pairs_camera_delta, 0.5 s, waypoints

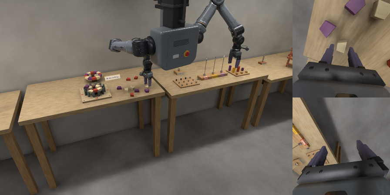R 744 -285 1760, 2 86 52, 20 50 -84, 94. L 14 -126 1911, 2 86 51, -63 -39 67, 46. Base. Camera 1782, -2 -86 -51

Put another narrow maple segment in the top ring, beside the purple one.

L: position x=+0 y=+16 z=+9 rotation rx=+0.0 ry=+0.1 rz=+0.0 | base forward=+0 left=+0 turn_left=+0.0
